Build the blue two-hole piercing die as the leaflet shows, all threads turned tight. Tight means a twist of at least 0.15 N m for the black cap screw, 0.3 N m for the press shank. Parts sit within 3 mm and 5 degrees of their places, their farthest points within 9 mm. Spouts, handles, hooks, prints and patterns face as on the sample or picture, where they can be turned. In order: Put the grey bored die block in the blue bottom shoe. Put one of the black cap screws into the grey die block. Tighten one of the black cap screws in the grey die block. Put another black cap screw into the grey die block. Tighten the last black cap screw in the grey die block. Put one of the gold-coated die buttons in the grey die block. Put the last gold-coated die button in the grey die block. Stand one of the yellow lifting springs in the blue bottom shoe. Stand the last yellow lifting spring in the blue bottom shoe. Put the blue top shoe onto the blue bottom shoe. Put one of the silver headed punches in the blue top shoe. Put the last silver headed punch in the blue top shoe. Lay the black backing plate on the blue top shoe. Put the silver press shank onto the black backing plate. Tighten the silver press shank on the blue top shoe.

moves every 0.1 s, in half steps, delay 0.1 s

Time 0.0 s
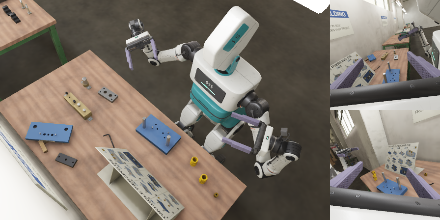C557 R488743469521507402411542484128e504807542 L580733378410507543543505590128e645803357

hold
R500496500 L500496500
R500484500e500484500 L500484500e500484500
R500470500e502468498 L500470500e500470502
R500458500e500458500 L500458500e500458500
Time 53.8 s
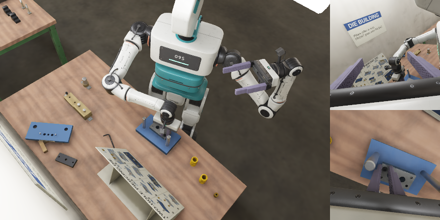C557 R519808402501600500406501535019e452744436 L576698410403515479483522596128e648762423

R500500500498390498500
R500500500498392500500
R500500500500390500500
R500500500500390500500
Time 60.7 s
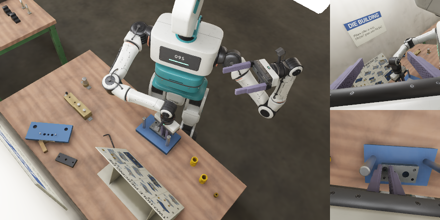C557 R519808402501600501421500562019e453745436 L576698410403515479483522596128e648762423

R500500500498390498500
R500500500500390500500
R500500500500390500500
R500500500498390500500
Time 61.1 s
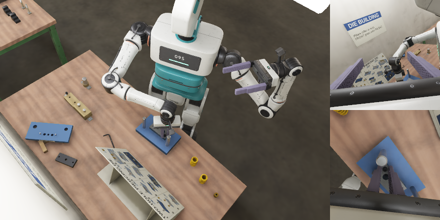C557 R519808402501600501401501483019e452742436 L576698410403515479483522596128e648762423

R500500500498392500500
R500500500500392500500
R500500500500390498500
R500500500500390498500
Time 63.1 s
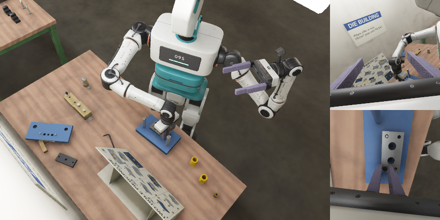C557 R519808402501600501569499572019e452732434 L576698410403515479483522596128e648762423

R500500500500502500481
hold
hold
hold
hold
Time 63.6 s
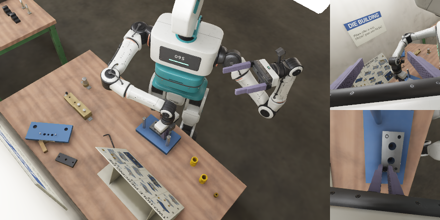C557 R519808402501600501570499571012e452732434 L576698410403515479483522596128e648762423

hold
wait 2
R500500500500528500500
R500500500500560500500
R500500500500584500500
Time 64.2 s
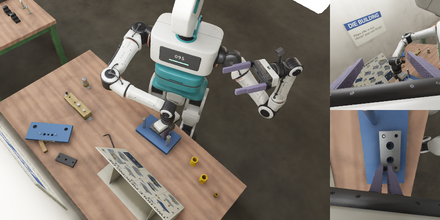C557 R519808402501600501576499565012e452733434 L576698410403515479483522596128e648762423

R500500500500600502500
R500500500502608502500
R500500500502610500500
R500500500502610500500
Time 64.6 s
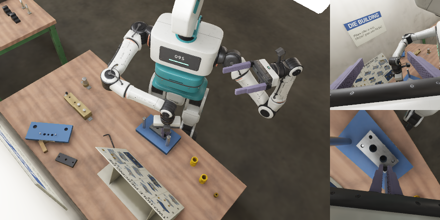C557 R519808402501600500599499489012e451734434 L576698410403515479483522596128e648762423

R500500500502610500500
R500500500502610500500
R500500500502610500500e500514502
R500500500502610500500
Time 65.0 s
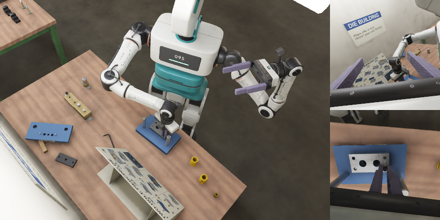C557 R519808402501600500558499419012e451735435 L576698410403515479483522596128e648762423

R500500500502608500500
R500500500502608500500
R500500500502610500500
R500500500504610501500
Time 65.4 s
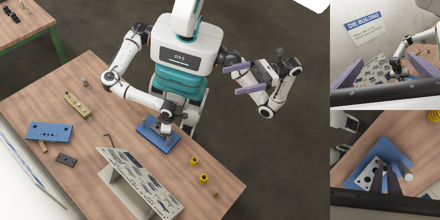C557 R519808402501600499480500402012e451738435 L576698410403515479483522596128e648762423

R500500500504610501500
R500500500502610500500
R500500498500610500500
R500500498500610500500
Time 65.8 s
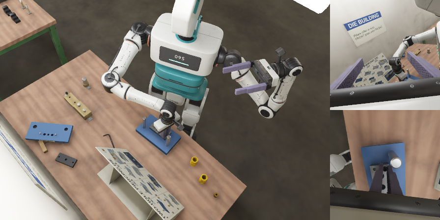C557 R519808402501600500414501449012e452740435 L576698410403515479483522596128e648762423

R500500498502610500500
R500500498502610500500
R500500498500610500500
R500500498500610500500e503522505
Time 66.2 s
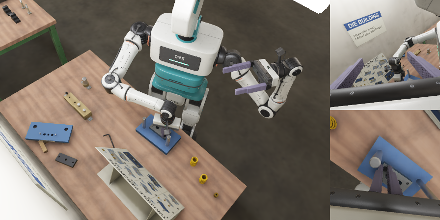C557 R519808402501600501405501530012e452743436 L576698410403515479483522596128e648762423

R500500500500610500500
R500500500502608502500
R500500500502606502500
R500500500502592500500
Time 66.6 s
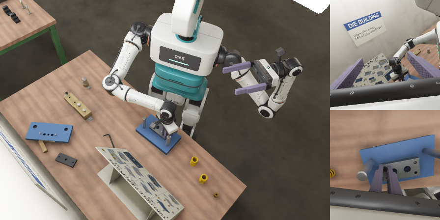C557 R519808402501600500449501586012e452747437 L576698410403515479483522596128e648762423

R500500500502572500510
R500500500502540500507
R500500500502514500500
hold
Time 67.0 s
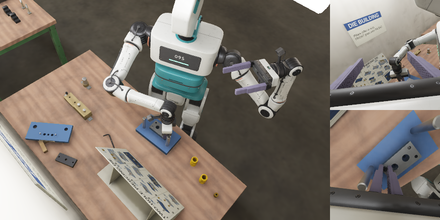C557 R519808402501600500500500600012e453750437 L576698410403515479483522596128e648762423

hold
hold
R500498500500494500500
R500498500500470500500
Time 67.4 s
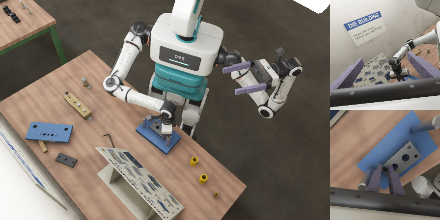C557 R519808402501600500500500600019e453750437 L576698410403515479483522596128e648762423

R500500500500442500500
R500502500498416500500
R500502500498400500500
R500500500500392500500
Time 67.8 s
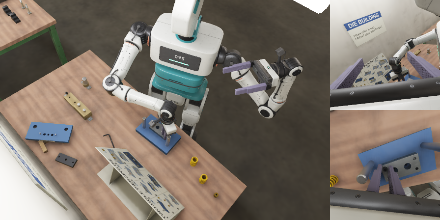C557 R519808402501600500452500588019e453748437 L576698410403515479483522596128e648762423

R500500500500390500500
R500500500500390498500
R500498500498392498500
R498500500498392500500
